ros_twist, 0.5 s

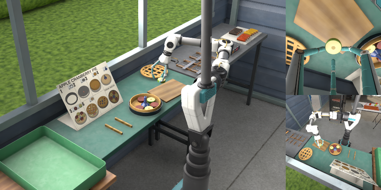R 562 -343 92, 23 13 -96, -2 99 13, 56, tips 0 -37 199, 31 19 200, -25 14 198. Base. Camera -766 1474 1355, 53 -66 -53, -78 -63 0

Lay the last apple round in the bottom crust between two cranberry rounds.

twist: {linear: {x: 0.007, y: 0.216, z: 0.020}, angular: {x: -0.01, y: 0.01, z: 0.00}}
gripper: {position: 0.041}
thumb: {thumb_x: 0.000, thumb_y: 0.000, thumb_z: 0.000}
index: {index_x: 0.000, index_y: 0.000, index_z: 0.000}
middle: {middle_x: 0.000, middle_y: 0.000, middle_z: 0.000}
cmd_vel: {linear: {x: 0.000, y: 0.000}, angular: {z: 0.000}}
